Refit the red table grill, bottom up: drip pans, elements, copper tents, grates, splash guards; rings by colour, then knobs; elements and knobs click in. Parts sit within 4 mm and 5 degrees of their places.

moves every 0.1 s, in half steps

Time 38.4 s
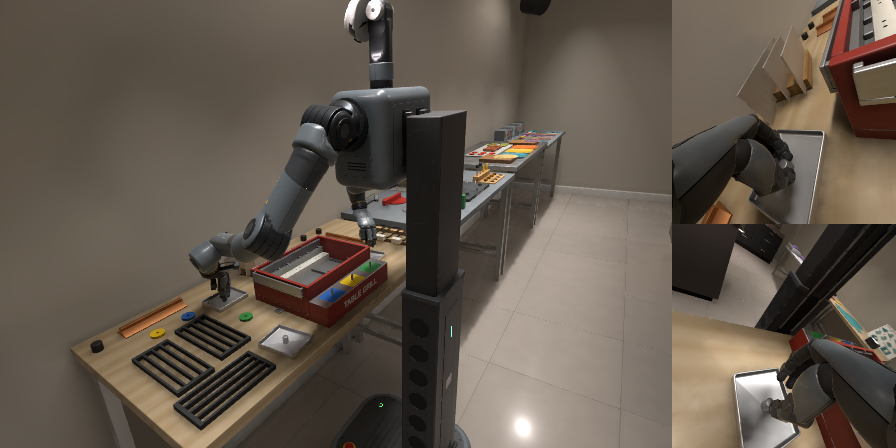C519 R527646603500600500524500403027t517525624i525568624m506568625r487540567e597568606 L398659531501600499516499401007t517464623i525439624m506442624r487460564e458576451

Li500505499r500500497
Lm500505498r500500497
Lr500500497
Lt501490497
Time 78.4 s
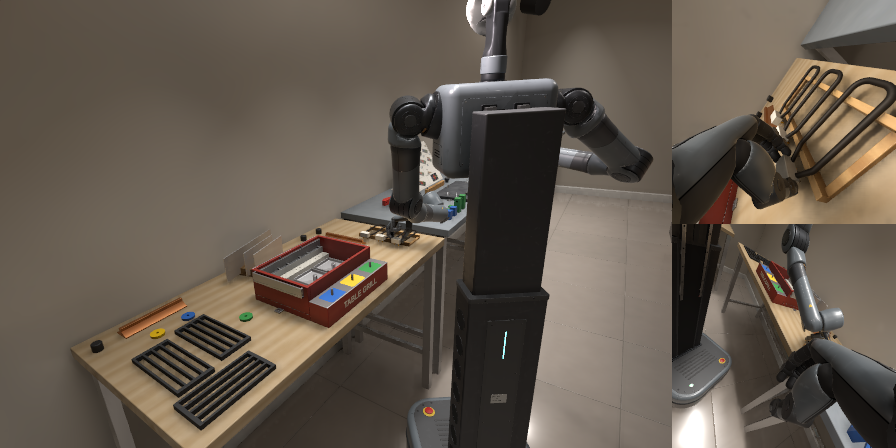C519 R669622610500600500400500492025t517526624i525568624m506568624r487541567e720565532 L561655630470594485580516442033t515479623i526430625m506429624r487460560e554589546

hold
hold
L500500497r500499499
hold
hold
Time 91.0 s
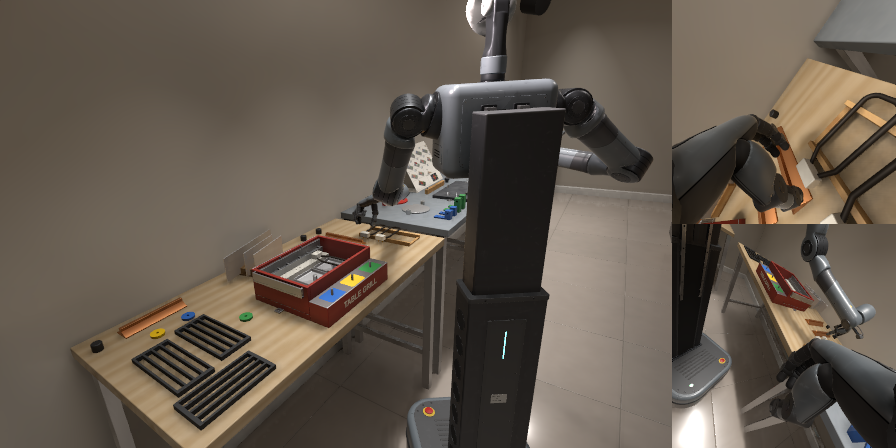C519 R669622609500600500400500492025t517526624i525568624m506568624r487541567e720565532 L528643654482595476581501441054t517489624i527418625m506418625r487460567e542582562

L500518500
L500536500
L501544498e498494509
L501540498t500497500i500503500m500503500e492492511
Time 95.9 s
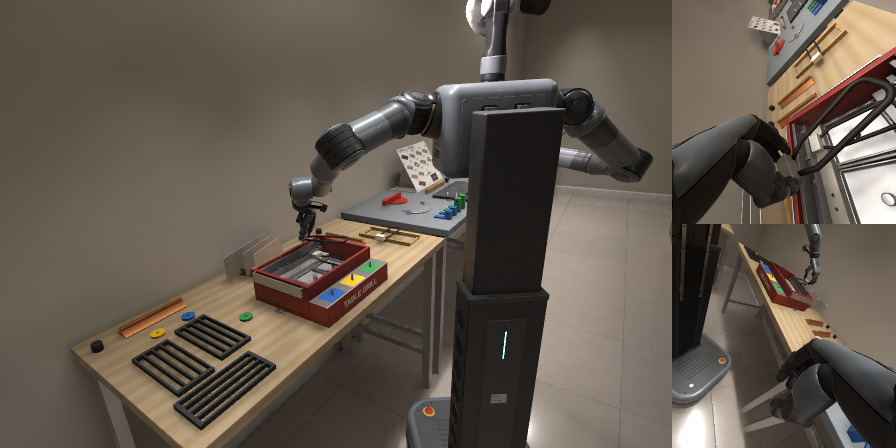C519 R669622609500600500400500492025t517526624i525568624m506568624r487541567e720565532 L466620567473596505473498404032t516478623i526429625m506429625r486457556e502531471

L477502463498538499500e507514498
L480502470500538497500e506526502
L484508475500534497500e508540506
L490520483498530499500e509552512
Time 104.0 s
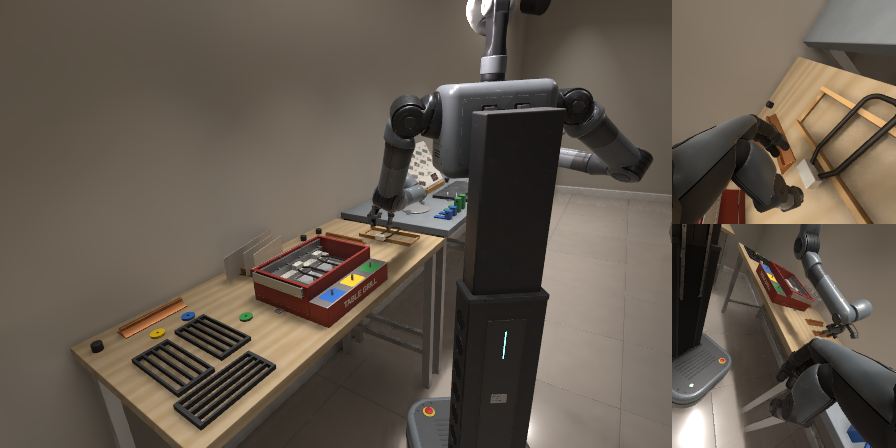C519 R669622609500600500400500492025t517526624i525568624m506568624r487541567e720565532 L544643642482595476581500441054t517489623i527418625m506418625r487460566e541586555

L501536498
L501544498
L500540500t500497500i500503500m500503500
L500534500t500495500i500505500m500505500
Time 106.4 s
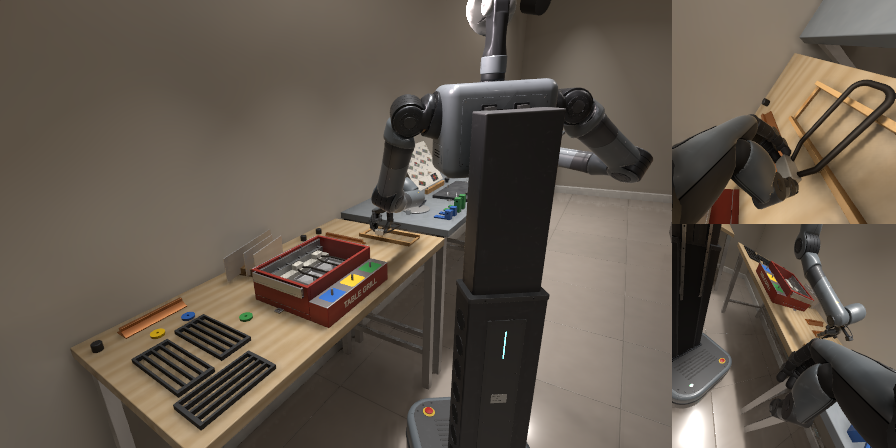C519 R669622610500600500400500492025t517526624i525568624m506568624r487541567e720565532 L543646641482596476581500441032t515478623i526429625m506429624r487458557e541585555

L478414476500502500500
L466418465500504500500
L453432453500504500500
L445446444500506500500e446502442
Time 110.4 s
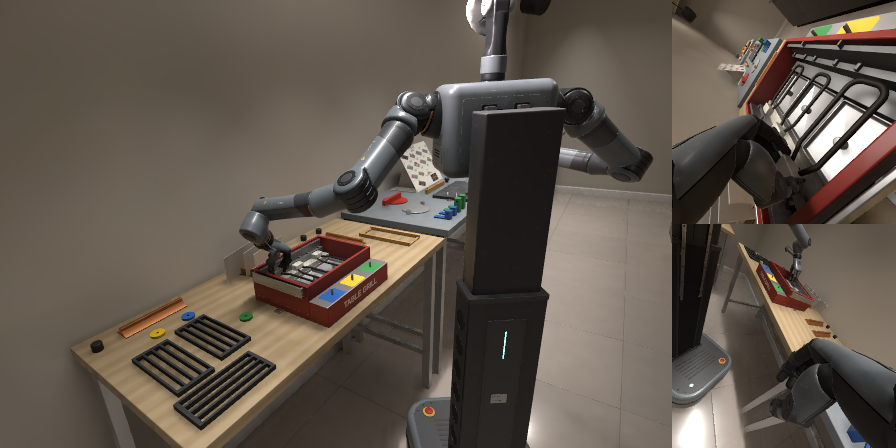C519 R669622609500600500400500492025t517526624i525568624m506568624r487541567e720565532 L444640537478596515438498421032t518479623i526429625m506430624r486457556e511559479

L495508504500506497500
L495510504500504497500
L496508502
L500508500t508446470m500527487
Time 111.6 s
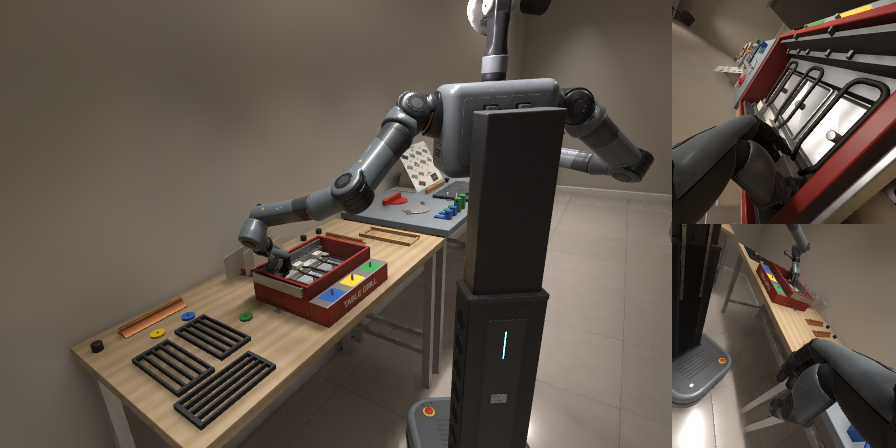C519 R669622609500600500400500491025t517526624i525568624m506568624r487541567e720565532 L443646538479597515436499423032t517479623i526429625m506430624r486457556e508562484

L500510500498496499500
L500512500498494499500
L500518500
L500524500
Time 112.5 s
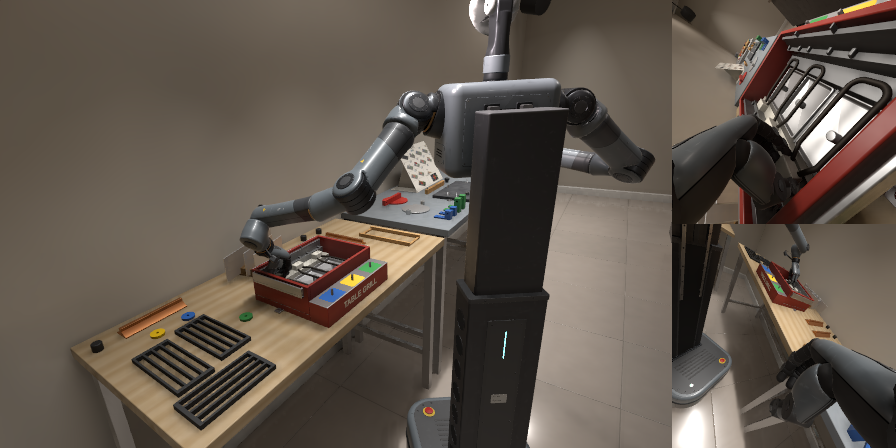C519 R670622609500600500400500491025t517526624i525568624m506568624r487541567e720565532 L444646538478596515439499421032t516479623i526430624m506431624r486457556e509562484

L498514499
L498502499
L498496499
L500494500
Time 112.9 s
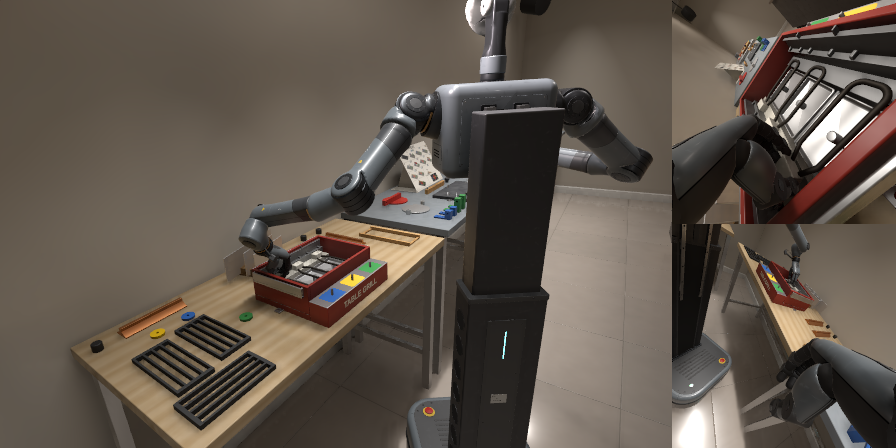C519 R669622610500600500400500492025t517526624i525568624m506568624r487541567e720565531 L444646538480597514438499421032t517479623i526430625m506430624r486457556e509562483

L500494500
hold
L500494500t507445470m500527487
hold
R503498500 Lt505455481i498524492m500521491
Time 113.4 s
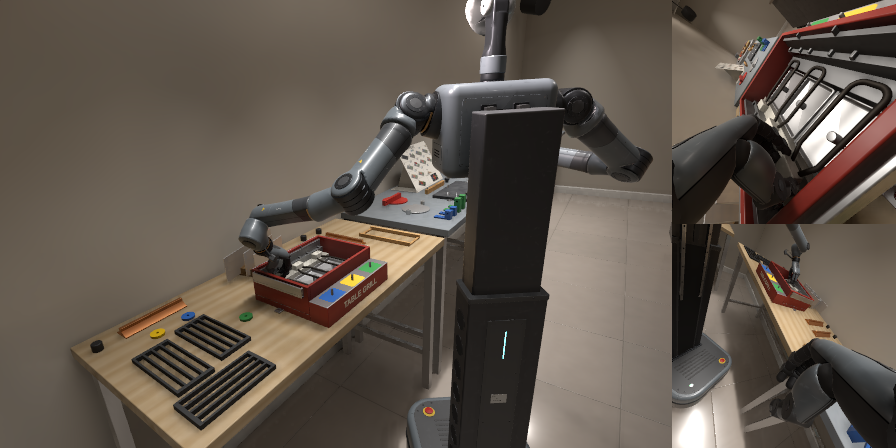C519 R669621610500600500400500492025t517526624i525568624m506568624r487541567e720565532 L444646538480597514438499421032t516479623i526430625m506430624r486457556e509562483

R504482501 L500496500t502484497i499509498m500508498
R513466502 L500498500t500501500i500499500m500500501
R531458508500502503500 Lt500501500i500499500m500499500
R550458513499504504500 L498496499t500501500i500498500m500498500
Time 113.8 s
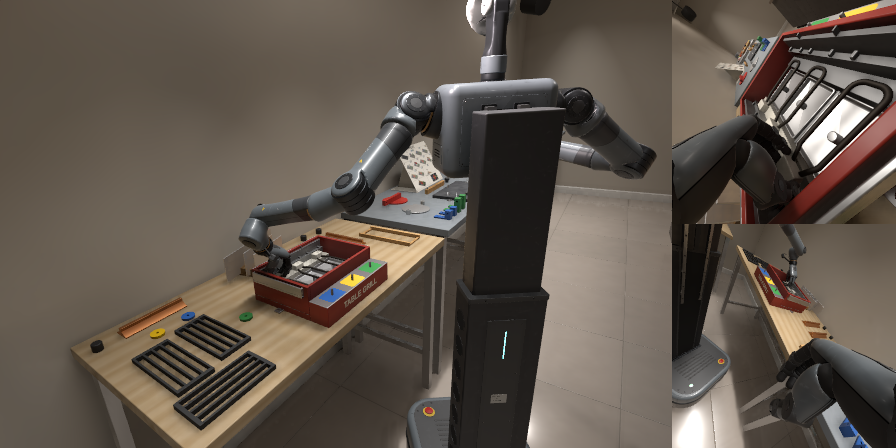C519 R672615610499600500400499492025t517526624i525568624m506568624r487541567e722563531 L444646538480597515438499421037t517482624i526428625m506428625r486457556e509562483

R572470517498504506500 L498480499t500501499i500498500m500498499
R586484522500504507500 L500458500t500505499i500495499m500495499r500501502e501478476
R594496525500506507500 L506440502t500509500i501489500m500488500r500501505
R595502523500506507500 L514430511t500507500i501491500m500488500r500501505
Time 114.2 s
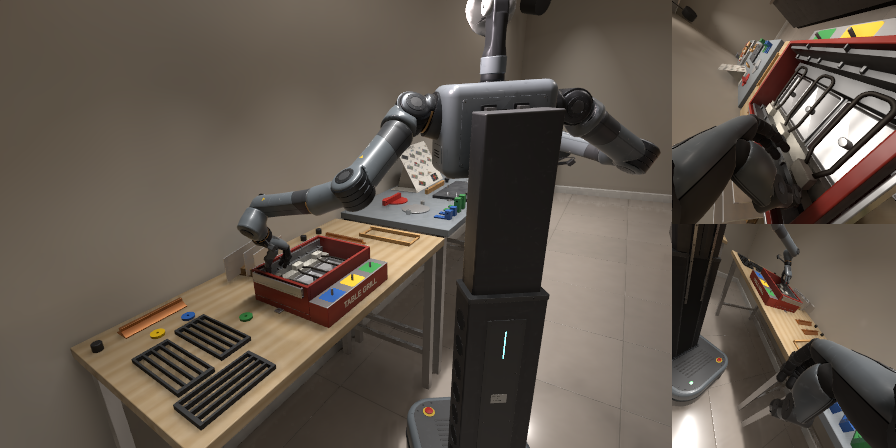C519 R692611615493600500400493496025t517526624i525568624m506568624r487541567e724559532 L444636538479597514439498421052t517488623i527419625m506420624r487458560e509558479

R581518518501504506500 L536438529498500496500i500496500m500494500r500501505
R562534514500504503500 L556452549496498492500t500494500i500504500m500504500r500502506
R537542510499502502500 L571464563493498490500t500487501i499510500m500512501
R516540505 L577470570493498490500t500487500i499512500m500512500
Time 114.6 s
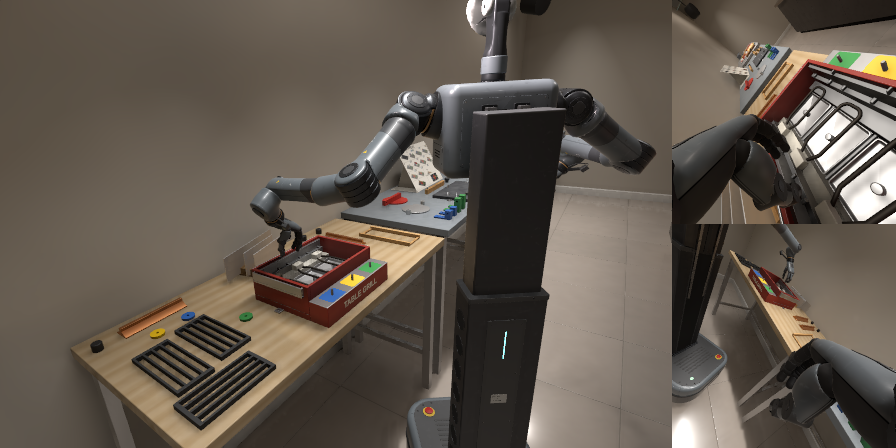C519 R703618618490600499401490498025t517526624i525568624m506568624r487541567e723560535 L457626549484598510439499421041t517482624i526424625m506424625r487460566e512554473

R504524501 L581472573493498490500t500490500i499511500m500511500e498488493
R500508500 L583472572496498489500t501487498i499507499m500506498r500500499e493490500
L583470572496498489500t500502500i500502500m500502500r500500501
L582472571493498490500t500501500i500501500m500501500
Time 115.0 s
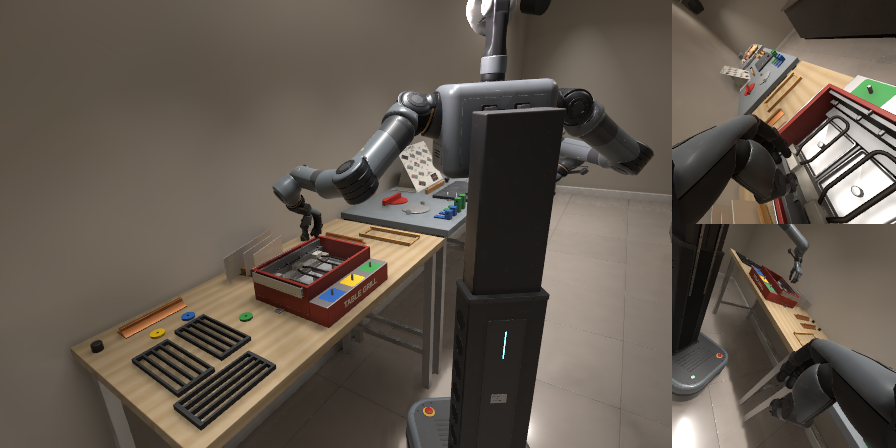C519 R703620618491600500400491498025t517526624i525568624m506568624r487541567e723561536 L475619564492600505441499420025t517473623i525432624m506431624r487460566e510552473

L581472573493498490500t501484495i499511497m500510497r500500499
L579476571496498489500t500500501i500501500m500501500r500499500
L573490567496498489500t501493498i500504499m500504499r500500499
L561510555496498492500t499509502i501494501m500496502r500500501
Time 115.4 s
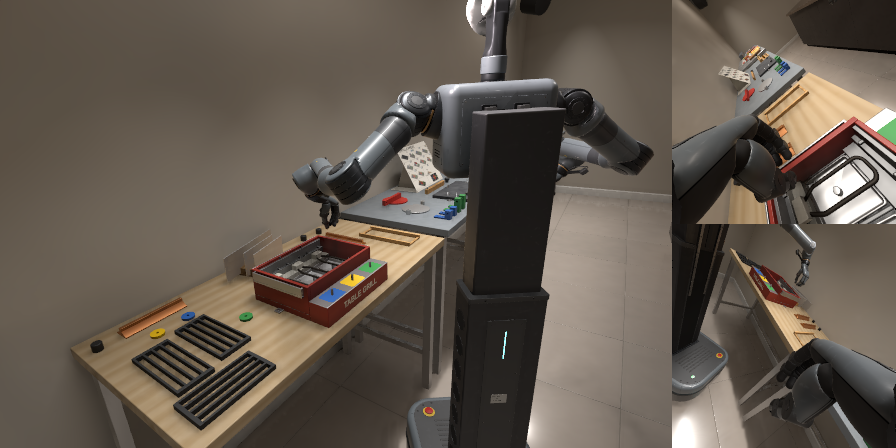C519 R703620618491600500400491498025t517526624i525568624m506568624r487541567e723561536 L492616579499600500442500419015t517468622i525436624m506435623r487460566e506553478

L541528535496498495500i500496501
L520540517m500497501
L506528505
L503510500
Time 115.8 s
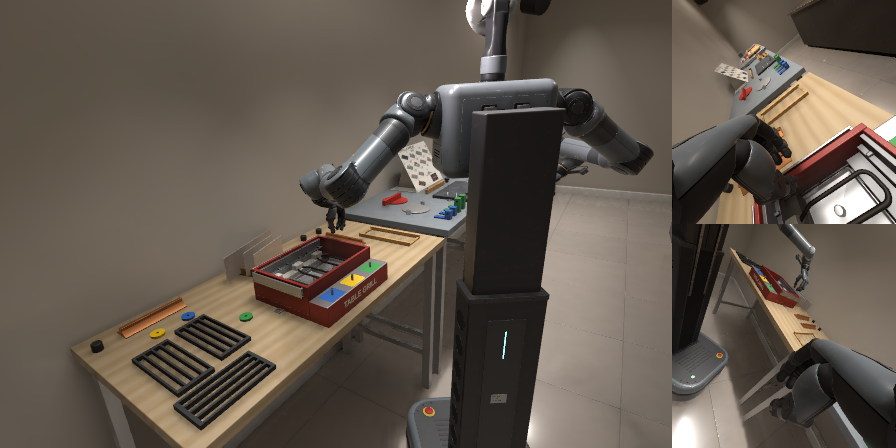C519 R703620618491600499400491498025t517526624i525568624m506568624r487541567e723561536 L496622582501600499442499418024t516474623i525432625m506433624r487460567e505557482

hold
hold
hold
hold
R500500500 B497500500
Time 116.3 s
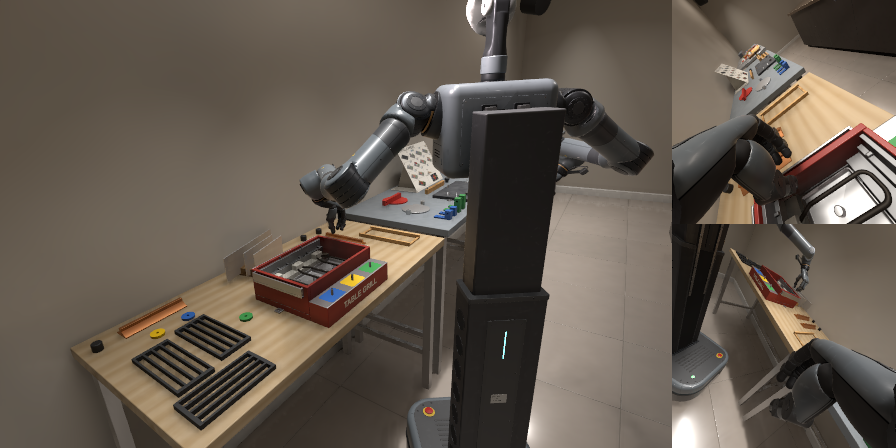C519 R703620618491600499400491498025t517526624i525568624m506568624r487541567e723561536 L496622582501600499442500418025t516474623i525432625m506433624r487460567e505557482

B491500500
B481500499
B470500495
B460501490
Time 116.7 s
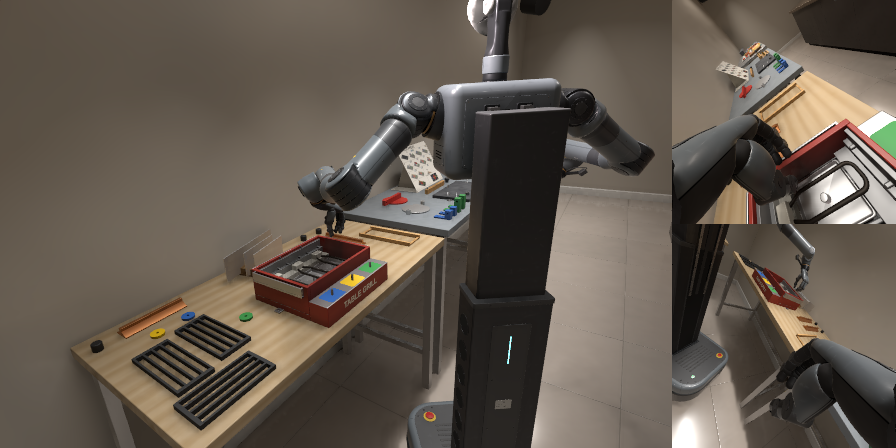C519 R701620616491600499401491496025t517526624i525568624m506568624r487541567e722561531 L495623575501600499444499417025t516474623i525432625m506432624r487460567e506557473

B451501488
B444502489
B439502490
B435503492
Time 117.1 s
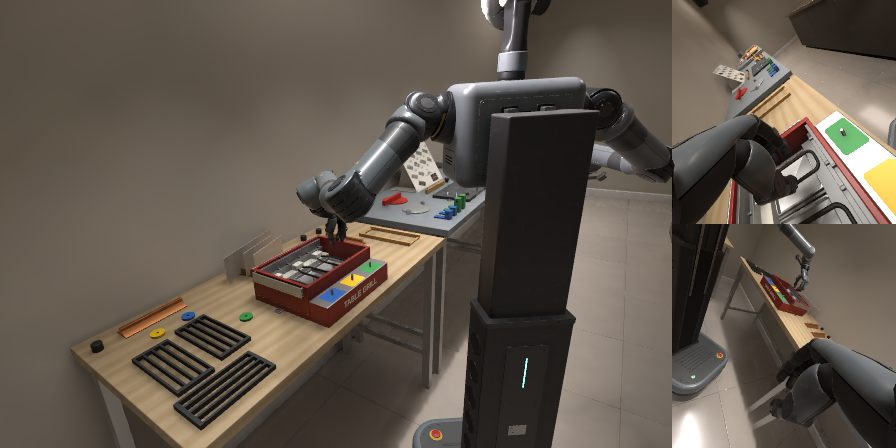C519 R703620588491600499400491497025t517526624i525568624m506568624r487541567e723561507 L496622551501600499443500418025t516474623i525432625m506432624r487460567e506557451

B432503495
B431503497
B432502499
L500500500 B434502501
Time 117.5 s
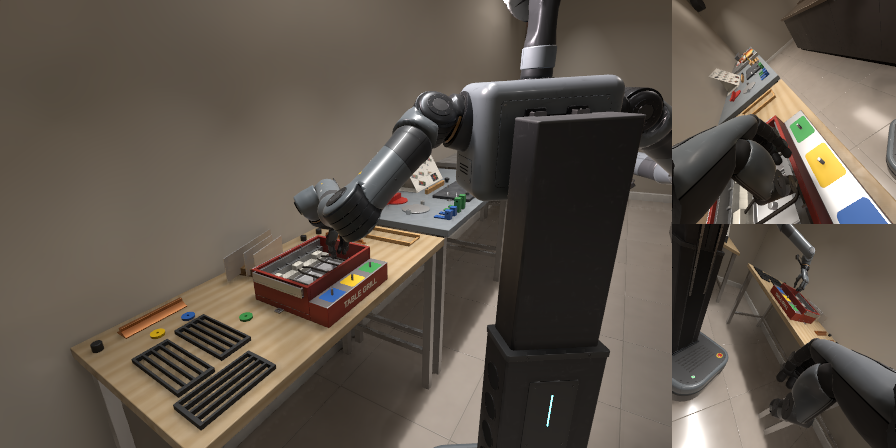C519 R705620557491600500400491499025t517526624i525568624m506568624r487541567e724561476 L497622522501600499442500419025t516474623i525432625m506432624r487460567e506557423

B437502502
B443502502
B450502503
B458502504
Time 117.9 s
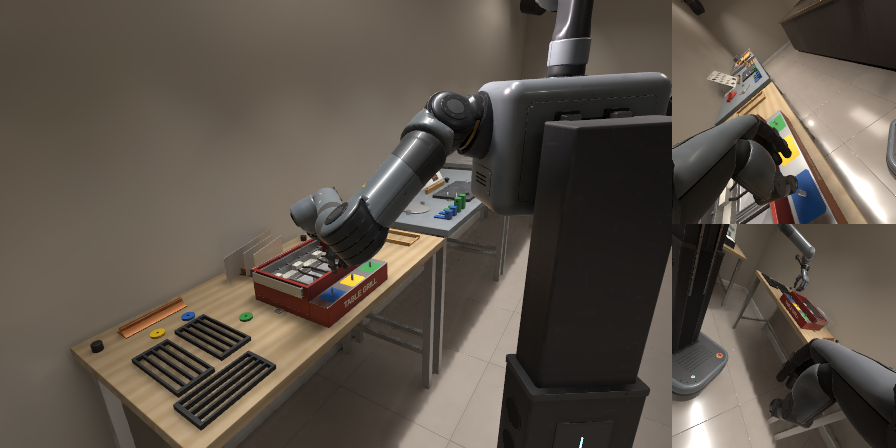C519 R705620532491600500400491499025t517526624i525568624m506568624r487541567e724561450 L498622498501600500442500419025t516474623i525432625m506432624r487460567e506557398

B467501504
B477501505
B487501504
B496501503
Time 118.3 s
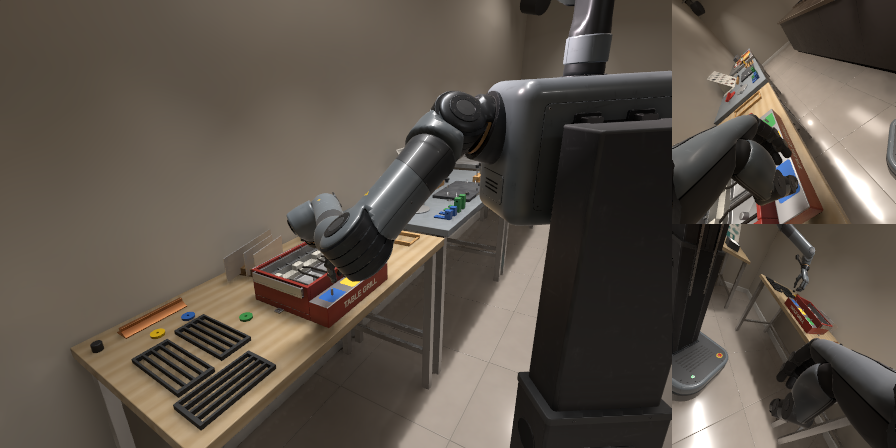C519 R704620521491600500400491498025t517526624i525568624m506568624r487541567e723561440 L497622486501600500442500418025t516474623i525432625m506433624r487460567e506557386

B503501507
B506501513
B508501521
R497500500 L498500499 B511502529
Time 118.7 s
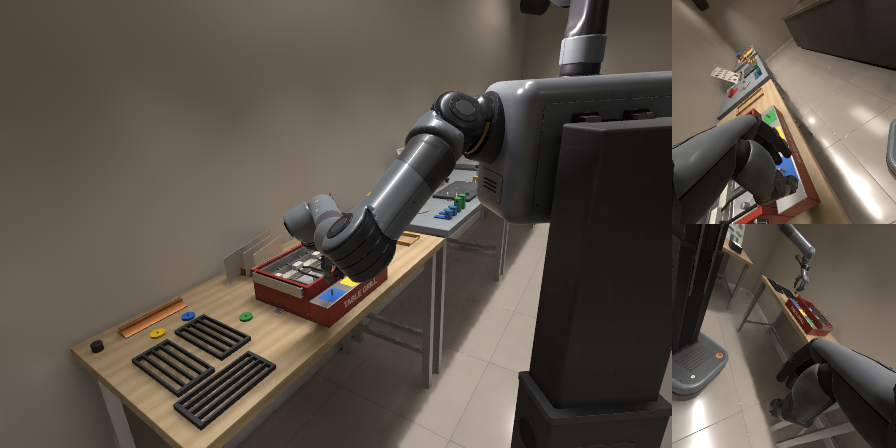C519 R700620529491600499401491494025t517526624i525568624m506568624r487541567e722561447 L494622484501600499446500416025t516474623i525432625m506432624r487460567e507557384

B514502537
B517502543
L499502502 B519502548
B521502556
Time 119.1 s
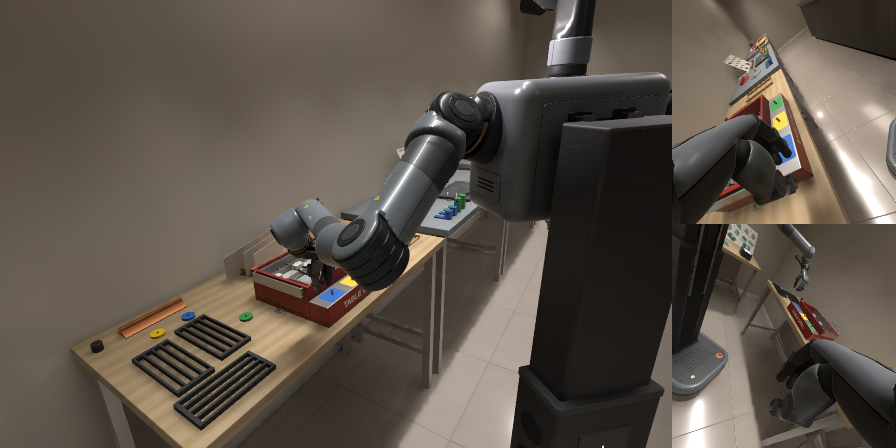C519 R685620544491600498402491482025t517526624i525568624m506568624r487541567e716561470 L486622475501600499456500410025t516474623i525432625m506432624r487460567e512557377

B522502561
R497500500 L498500499 B524503566
L497500498 B526503571
B527503574
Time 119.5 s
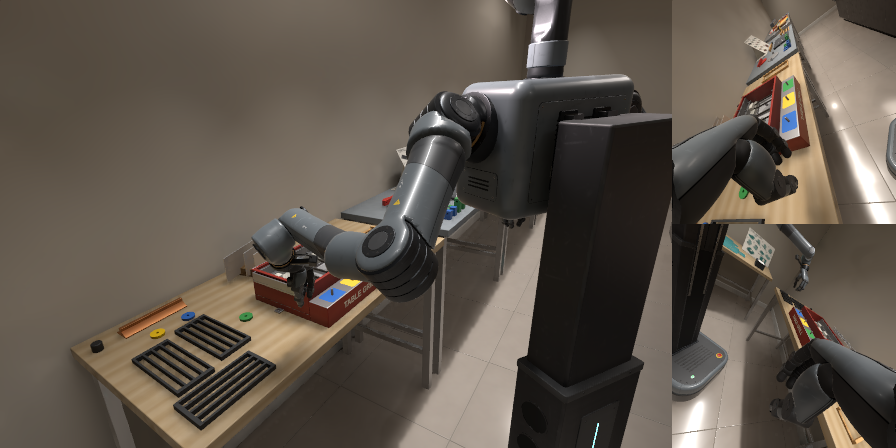C519 R651620570491600496409490460025t517526624i525568624m506568624r487541567e700561502 L473622457501600500478500402025t516474623i525432625m506432624r487460567e520557368

B528503574
B529503576
B529503576
B528503576
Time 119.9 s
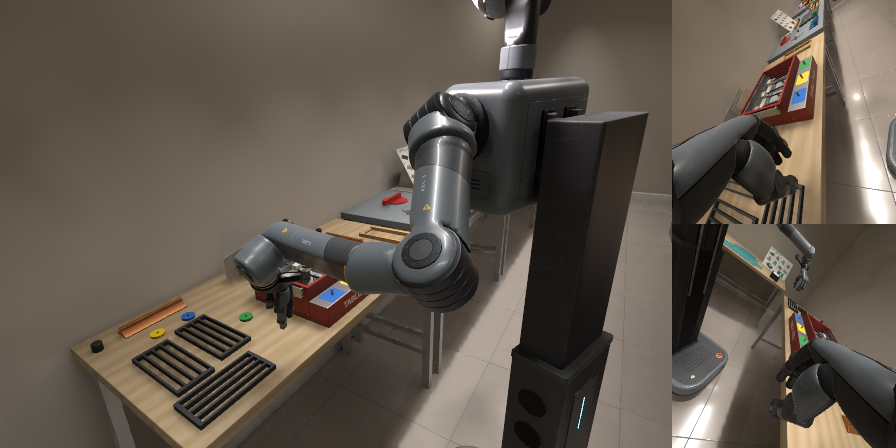C519 R609620588493600494422490439025t517526624i525568624m506568624r487541567e673561534 L465622435501600500503500400025t516474623i525432625m506432624r487460567e532557360

L500500497 B528503575
B528503574
B527502571
B525502567
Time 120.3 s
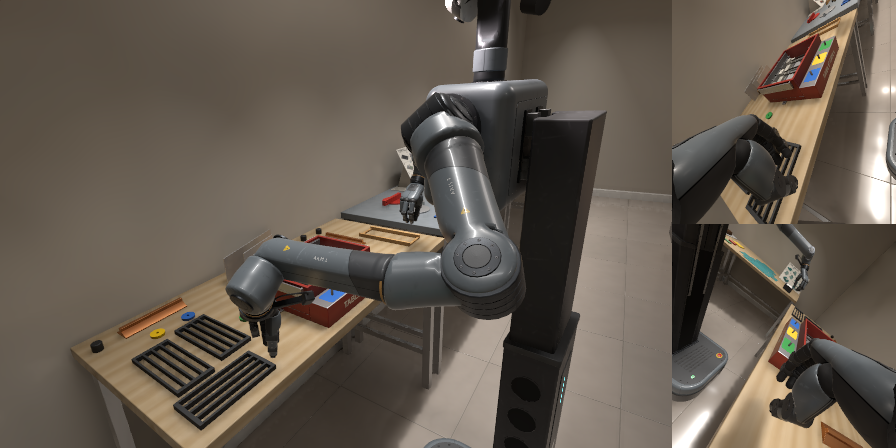C519 R564620595495600492439491421025t517526624i525568624m506568624r487541567e640561559 L462622411501600500527500404025t516474623i525432625m506432624r487460567e546557356

B524502563
B522502560
B520502554
R503498500 L500500500 B518501548
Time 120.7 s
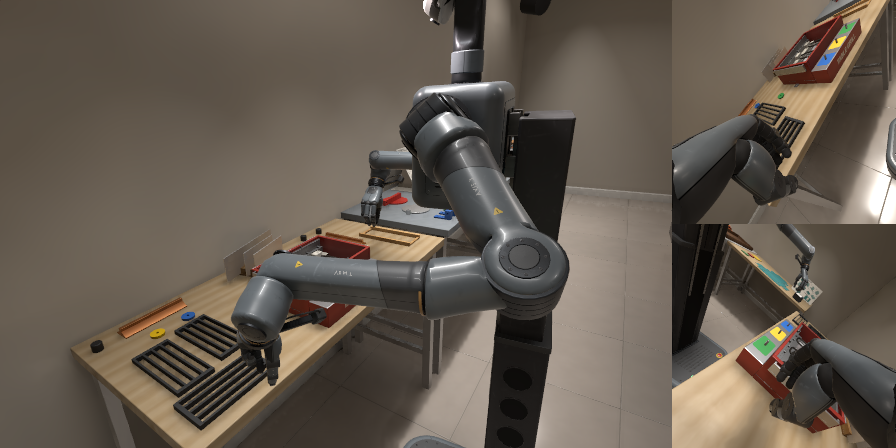C519 R528620593496600491455491411025t517526624i525568624m506568624r487541567e610561572 L464622392501600500545500411025t516474623i525432625m506432624r487460567e557557354

B516501543
B514501537
B511501531
L502500501 B508501524
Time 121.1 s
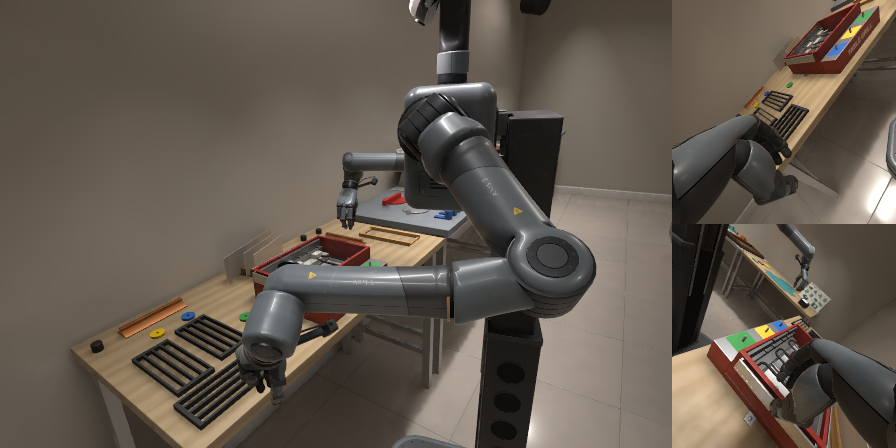C519 R507620588497600491466491406025t517526624i525568624m506568624r487541567e590561577 L467622382501600500556500417025t516474623i525432625m506432624r487460567e564557355

B505501516
R504500501 L502498501 B503501509
B504501501
B513501494
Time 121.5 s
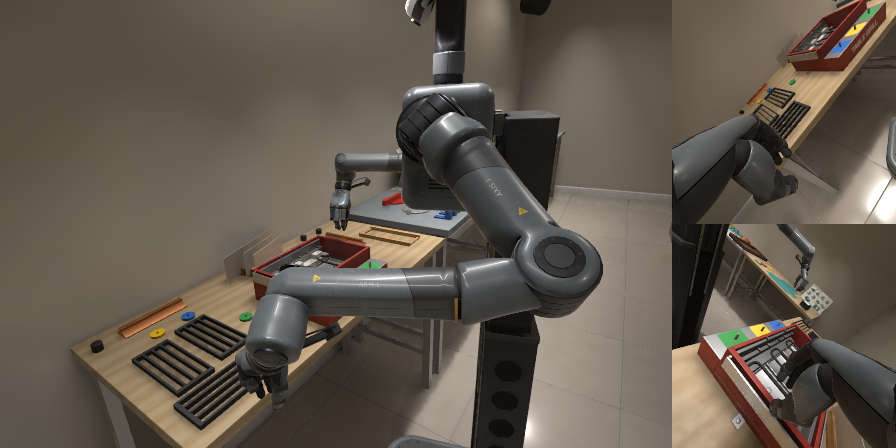C519 R502620587497600491469491405025t517526624i525568624m506568624r487541567e585561578 L467622379501600500558500419025t516474623i525432625m506432624r487460567e564557355

B526500483
R492502501 B539500469
R489506504 L485504506 B550498455
R492506507 B558497450
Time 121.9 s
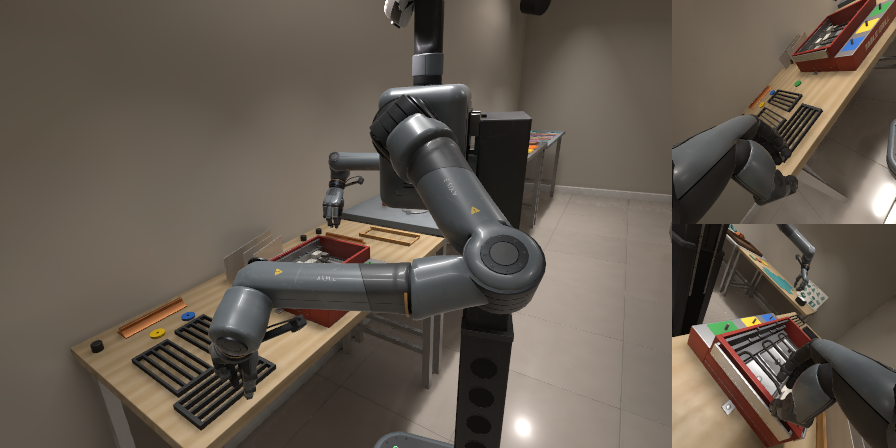C519 R494620595497600491465491407025t517526624i525568624m506568624r487541567e576561583 L449622389501600501554500416025t516474623i525432625m506433624r487460567e545557361

B563496447
L500498503500500500500 B563496450
B562496452
B558496456
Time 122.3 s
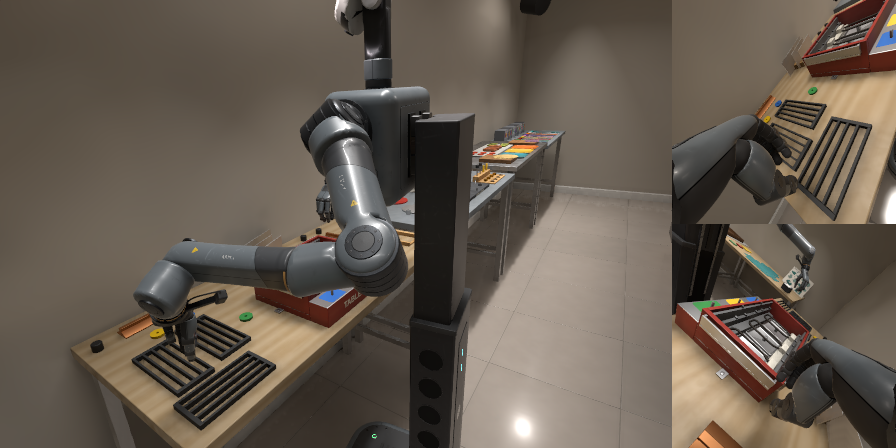C519 R487620615496600492452491413025t517526624i525568624m506568624r487541567e568561591 L415622417501600500542500409025t516474623i525432625m506433624r487460567e507557375

R501498498 B550496462
B540497471
L507498498 B528497482
R505496496 L509498494 B515498492
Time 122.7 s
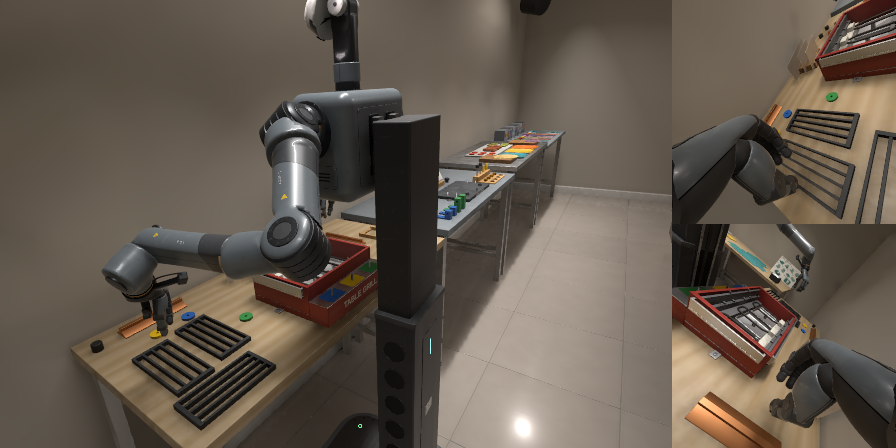C519 R484621629495600492444491417025t517526624i525568624m506568624r487541567e563561597 L394623439501600500534500406025t516474623i525432625m506432624r487460567e482557388

L509498492
hold
hold
hold
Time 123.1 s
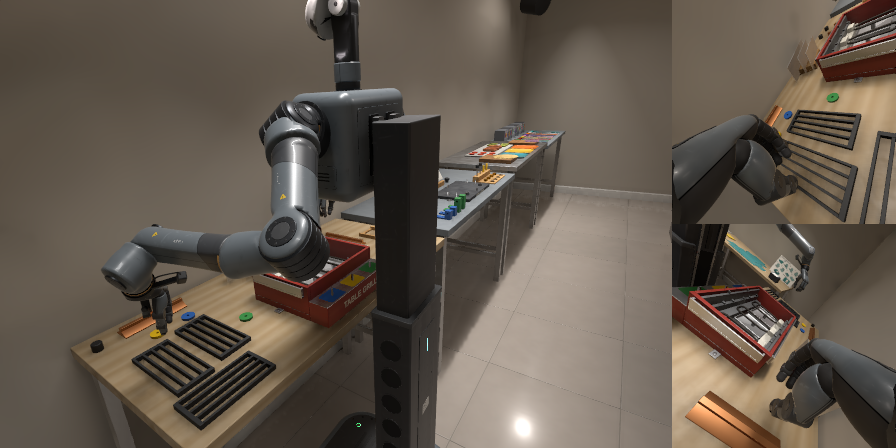C519 R485620628495600492444491418025t517526624i525568624m506568624r487541567e562561597 L395622438501600500534500406025t516474623i525432625m506432624r487460567e482557388

hold
hold
hold
R502498497
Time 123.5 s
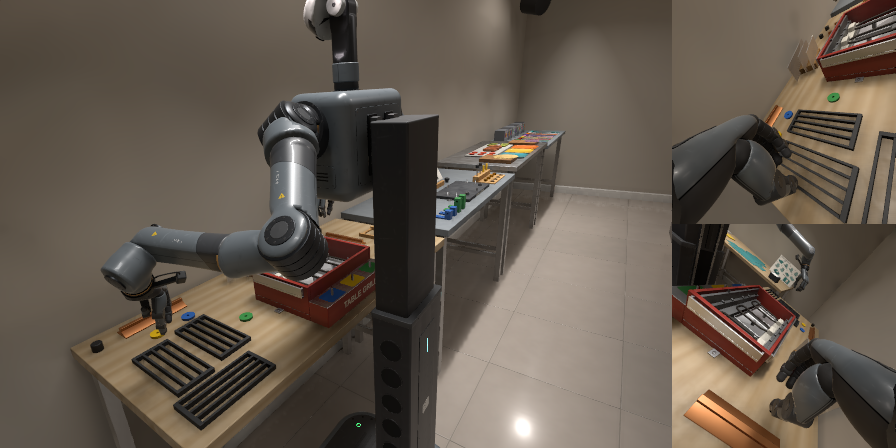C519 R484620629495600492444491417025t517526624i525568624m506568624r487541567e562561597 L394622439501600500534500406025t516474623i525432625m506432624r487460567e482557388

hold
B500500500
R499494502 L496488505
R498486503 L494468508500498500500
